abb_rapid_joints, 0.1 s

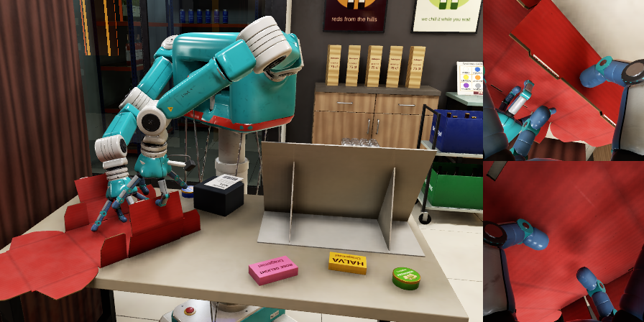R joints 59 -8 -51 37 56 -65 -43, 477 104 13, 0 33 -94, 2 94 33, 42, tips 0 -27 111, 96 0 108, 0 28 111, -97 0 108. L joints 90 56 -111 94 107 -48 -44, 479 247 131, 1 -16 -99, 0 99 -16, 44, tips 0 29 111, 96 0 109, 0 -28 111, -96 0 109. Torso joints 503. Base. Camera 940 1073 535, -64 -70 -31, -74 68 1
T_ROB_R: MoveAbsJ [59.4,-8.5,-50.9,36.9,56.3,-65.4,-43.3], vmax, fine, tool0;
T_ROB_R: g_MoveTo 41.8;
T_ROB_R: Set_thumb [0.0,-27.0,110.9];
T_ROB_R: Set_index [96.3,0.0,108.2];
T_ROB_R: Set_middle [0.0,28.2,110.8];
T_ROB_R: Set_ring [-96.7,0.0,108.1];
T_ROB_L: MoveAbsJ [90.4,56.2,-111.0,94.1,107.3,-48.3,-44.4], vmax, fine, tool0;
T_ROB_L: g_MoveTo 43.7;
T_ROB_L: Set_thumb [0.0,28.9,111.2];
T_ROB_L: Set_index [96.0,0.0,108.6];
T_ROB_L: Set_middle [0.0,-28.2,111.1];
T_ROB_L: Set_ring [-96.1,0.0,108.6];
Set_torso [502.8];
Set_base [0.0,0.0,0.0];

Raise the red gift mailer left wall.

T_ROB_R: MoveAbsJ [58.5,-9.0,-50.1,34.8,57.5,-63.0,-46.3], vmax, fine, tool0;
T_ROB_R: g_MoveTo 44.0;
T_ROB_R: Set_thumb [0.0,-28.3,112.9];
T_ROB_R: Set_index [96.3,0.0,108.1];
T_ROB_R: Set_middle [0.0,28.4,110.9];
T_ROB_R: Set_ring [-96.3,0.0,108.4];
T_ROB_L: MoveAbsJ [91.5,52.2,-110.5,93.6,107.1,-48.3,-40.5], vmax, fine, tool0;
T_ROB_L: g_MoveTo 41.9;
T_ROB_L: Set_thumb [0.0,27.3,110.9];
T_ROB_L: Set_index [96.1,0.0,108.5];
T_ROB_L: Set_middle [0.0,-28.6,111.4];
T_ROB_L: Set_ring [-96.1,0.0,108.5];
Set_torso [501.8];
Set_base [-0.1,0.0,0.0];
